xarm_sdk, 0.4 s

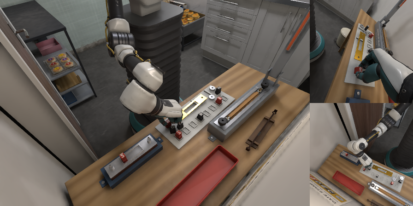R 530 -342 37, 0 0 -100, 21 98 0, 6, tips 15 31 125, 16 60 126, 7 43 74, -10 40 66, -21 39 60. Base. Camera 820 -591 551, -56 38 -73, 63 78 -8
arm.set_servo_cartesian([530.4, -341.7, 37.4, -180.0, -0.2, 167.8])
arm.set_gripper_position(51)
arm.move_thumb(15.2, 30.6, 124.5)
arm.move_index(15.5, 59.5, 126.1)
arm.move_middle(6.6, 43.0, 73.7)
arm.move_ring(-10.0, 40.1, 66.1)
arm.move_little(-21.0, 39.5, 59.7)
base.move(0.0, 0.0, 0.0)

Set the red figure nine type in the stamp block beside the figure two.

arm.set_servo_cartesian([530.3, -341.5, 45.9, -180.0, -0.2, 167.8])
arm.set_gripper_position(0)
arm.move_thumb(16.1, 44.6, 119.5)
arm.move_index(17.5, 46.5, 120.1)
arm.move_middle(6.6, 43.2, 69.2)
arm.move_ring(-10.0, 40.1, 60.9)
arm.move_little(-20.2, 39.5, 55.6)
base.move(0.0, 0.2, 0.0)
